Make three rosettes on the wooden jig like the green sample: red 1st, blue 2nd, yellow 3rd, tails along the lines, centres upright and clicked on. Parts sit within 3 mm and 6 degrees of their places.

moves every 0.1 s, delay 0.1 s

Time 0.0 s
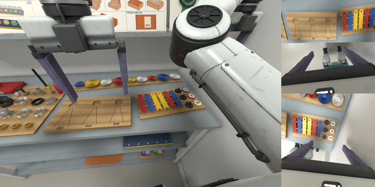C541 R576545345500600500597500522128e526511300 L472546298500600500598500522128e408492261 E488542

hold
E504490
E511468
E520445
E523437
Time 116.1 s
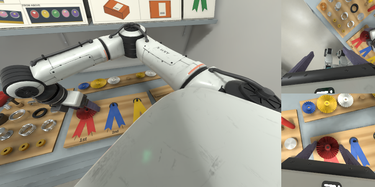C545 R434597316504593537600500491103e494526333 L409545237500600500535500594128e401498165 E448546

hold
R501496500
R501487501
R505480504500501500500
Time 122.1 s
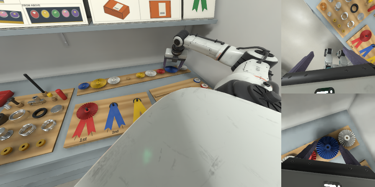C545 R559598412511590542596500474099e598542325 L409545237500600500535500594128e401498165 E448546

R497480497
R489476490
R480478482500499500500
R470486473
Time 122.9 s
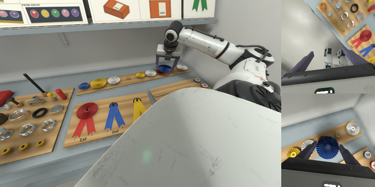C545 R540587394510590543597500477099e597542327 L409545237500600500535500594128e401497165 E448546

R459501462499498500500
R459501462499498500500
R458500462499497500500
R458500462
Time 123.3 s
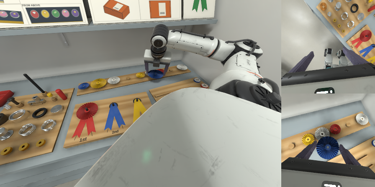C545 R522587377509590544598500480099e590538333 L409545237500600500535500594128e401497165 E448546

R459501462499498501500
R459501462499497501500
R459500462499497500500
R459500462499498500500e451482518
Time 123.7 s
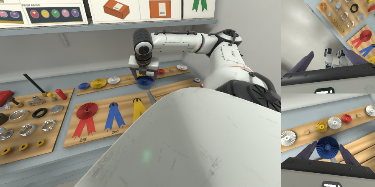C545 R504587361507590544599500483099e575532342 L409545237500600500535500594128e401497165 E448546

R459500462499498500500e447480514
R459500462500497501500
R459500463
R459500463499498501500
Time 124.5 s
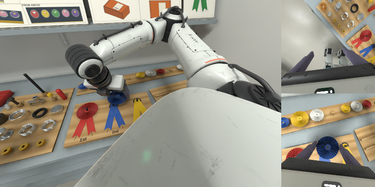C545 R469587328505590544599500489099e526518347 L409545237500600500535500594128e402497165 E448546

R488508490
R495507495
R498504498
R500502500
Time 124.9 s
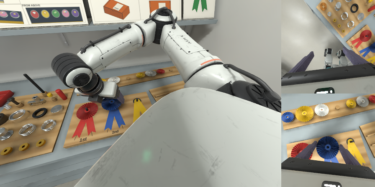C545 R465590323504590543600500490099e517518344 L409545237500600500535500594128e401498165 E448546

R500502501
hold
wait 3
R501501500
R501503500
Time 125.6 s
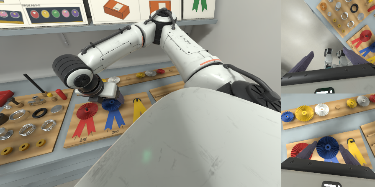C545 R464591324504590543600500490099e517519344 L409545237500600500535500594128e401498165 E448546

R500505501
R500505500
R500505500
R500506500
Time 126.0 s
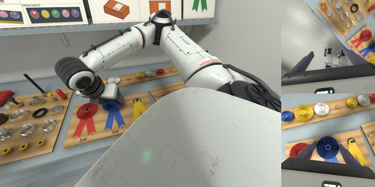C545 R465593324504590543600500490099e517519344 L409545237500600500535500594128e401498165 E448546

R500506500
R500505500
R500505500
R500506500
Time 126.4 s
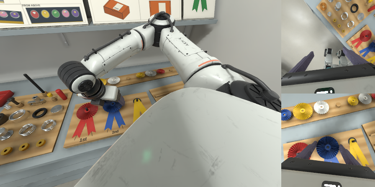C545 R465595324504590543600500490099e516521345 L409545237500600500535500594128e401498165 E448546

R500506499
hold
hold
R500500500500500500511
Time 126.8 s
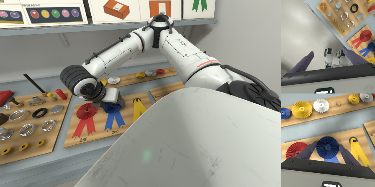C545 R465597324504590543600500490099e516522345 L409545237500600500535500594128e401498165 E448546

hold
hold
hold
R500499500
R500493501
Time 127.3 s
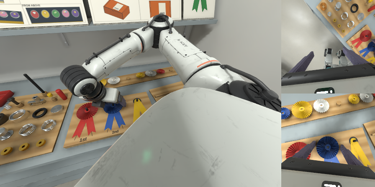C545 R465597324504590543600500490110e516522345 L409545237500600500535500594128e401498165 E448546

R499485501
R495480507500501500500
R489479515499502500500
R482484525498504500500e503493499
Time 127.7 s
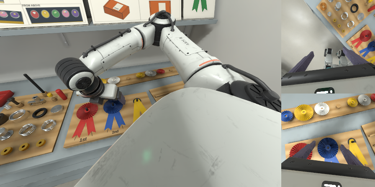C545 R464592325504590543599501490110e517520345 L409545237500600500535500594128e401498165 E448546

R476492534498506500500e498496498
R472497538498506500500
R471500540498506501500
R471500541498506502500
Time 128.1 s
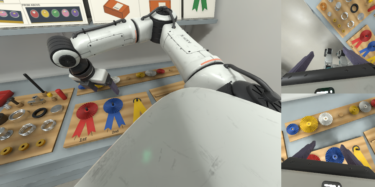C545 R454587338508592539598499482110e516518344 L409545237500600500535500594128e402497165 E448546

R471501541499506501500
R470502540499506501500
R470503539498506501500e475506489
R474507535499505502500e474505488
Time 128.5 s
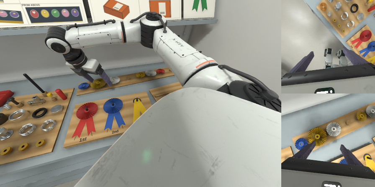C545 R441587356511593535596499472110e508521341 L409545237500600500535500594128e402497165 E448546

R479511528500504502500
R486513518500503501500
R493512509
R497509503
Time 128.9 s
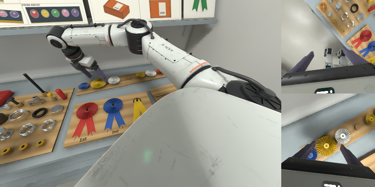C545 R432591368512594532594499465110e498525336 L409545237500600500535500594128e402497165 E448546

R499505501
R499503501
R500502501
R500501500
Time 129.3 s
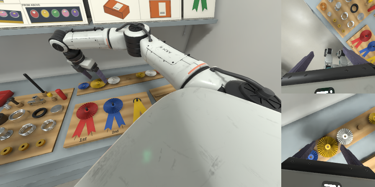C545 R431594369512594532594500466110e497526336 L409545237500600500535500594128e402497165 E448546

R500501500
hold
hold
R500505499
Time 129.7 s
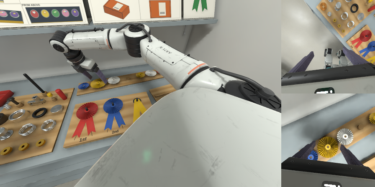C545 R431594369512594532594500466110e497526336 L409545237500600500535500594128e402497165 E448546

R500510499
R501510500
R500506500
hold
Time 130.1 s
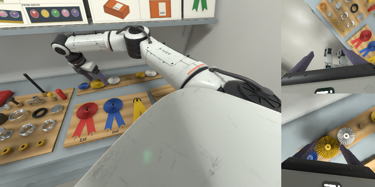C545 R431597369512594532594500466110e497528336 L409545237500600500535500594128e402497165 E448546

hold
R500500500500500500485
hold
hold
hold
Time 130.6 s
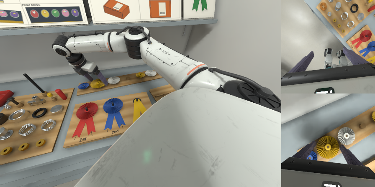C545 R431598369512594532594500466108e497528336 L409545237500600500535500594128e401497165 E448546

hold
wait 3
R501491500
R503481498
R511477493
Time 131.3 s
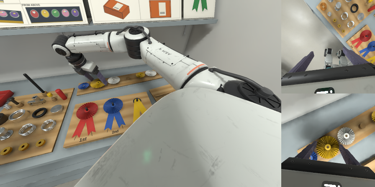C546 R432597369512594533594500466099e498528336 L409545237500600500535500594128e402497165 E448546

R521478487
R532485481499499500500e534486516
R540493476499498499500e542490517
R546498474e542494515
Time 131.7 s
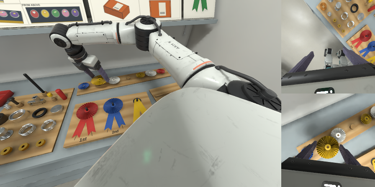C545 R440588364511594533594501467099e508522341 L409545237500600500535500594128e402498165 E448546

R546500473499499499500e541497512
R546501473499499499500e538498509
R546500473499499499500
R546500473499499499500
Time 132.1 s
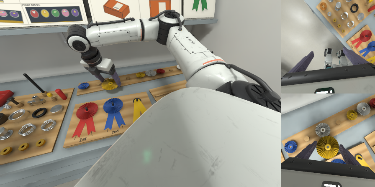C545 R460587352510594533595501469099e526520347 L409545237500600500535500594128e402497165 E448546

R546501473499499499500
R546501473499499499500
R545501473499499498500e532501500
R540502476499499498500
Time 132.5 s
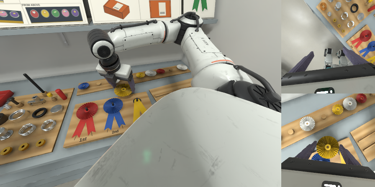C545 R480587341509594533596501472099e543522349 L409545237500600500535500594128e402497165 E448546

R534504480500499499500
R523506487
R512507493499500499500
R505507497
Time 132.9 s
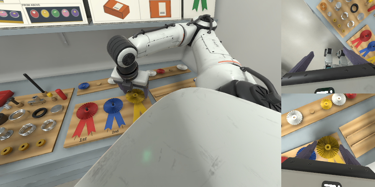C545 R494589332508594534596501473099e553523348 L409545237500600500535500594128e401497165 E448546

R501505499
R500503500
hold
R500501500
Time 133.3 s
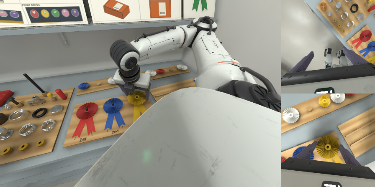C545 R496591331509594533596500473099e553524348 L409545237500600500535500594128e401497165 E448546

hold
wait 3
R500501500
R500503500
R500505500
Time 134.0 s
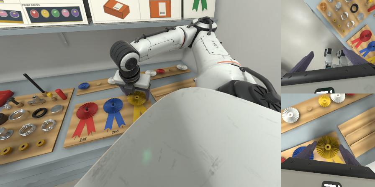C545 R496591331509594533596500473099e553524349 L409545237500600500535500594128e402497165 E448546

R500505500
R500505500
R500506500
R500506500
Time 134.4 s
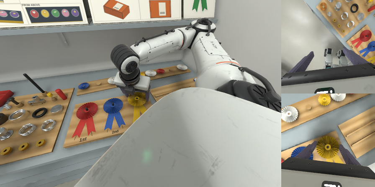C545 R496594331509594533596500473099e553525349 L409545237500600500535500594128e402497165 E448546

R500505500
R500505500
R500506500
R500505500
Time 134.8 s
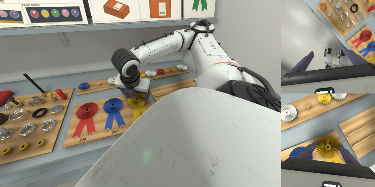C545 R496596331509594533596500473099e553526349 L409545237500600500535500594128e402497165 E448546

R500503500
hold
hold
R500500500500500500510
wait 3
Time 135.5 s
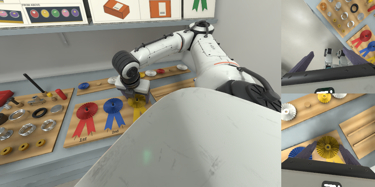C545 R496597331509594533596500473099e553527349 L409545237500600500535500594128e402497165 E448546

hold
hold
hold
R499494500
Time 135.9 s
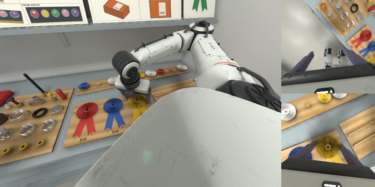C545 R496597331509594533596500473109e553527349 L409545237500600500535500594128e402497165 E448546

R499485501500500500482
R494479507500498500500
R486478515500495500500e501489499
R478484525499491500500
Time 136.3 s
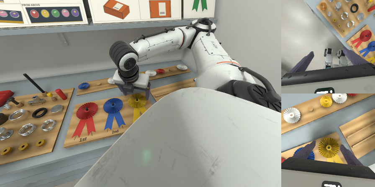C545 R493591334508594533597500476109e553525349 L409545237500600500535500594128e401497165 E448546

R470492533499489500500
R465498538499488500500
R464500540500487501500
R464500539500487501500e486498501
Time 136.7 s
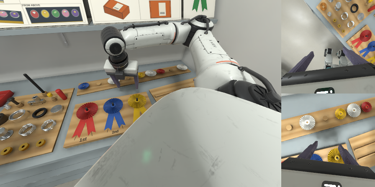C545 R480587348504595532600499492091e550523349 L409545237500600500535500594128e402497165 E448546

R464500539499487501500
R463500539499487501500
R464502540500487501500
R467506536500488501500
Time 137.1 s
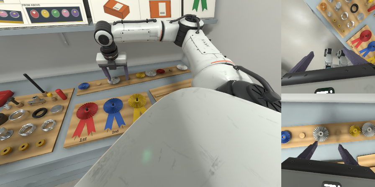C545 R464587365497596529599499511091e542523349 L409545237500600500535500594128e402497165 E448546

R472510529500490501500e480504500
R481512520500493501500e486501499
R490512511501496501500e493504500
R496509504501498501500e497506501
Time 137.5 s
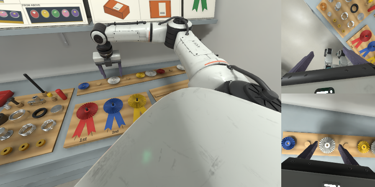C545 R454592376494596528597500524091e534524349 L409545237500600500535500594128e402497165 E448546

R498506501e500501500
R500504500e502500500
hold
R500501500
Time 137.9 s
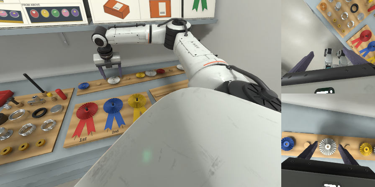C545 R453594377492596528597500525091e533526349 L409545237500600500535500594128e402498165 E448546

hold
R500501500
hold
hold
R500501500
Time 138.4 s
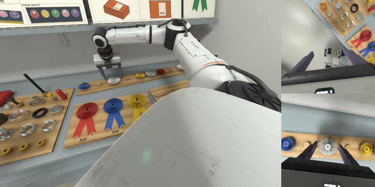C545 R453594377492596528597500525091e533526349 L409545237500600500535500594128e401497165 E448546

R500505500
R500509499
R500509499
R500506500
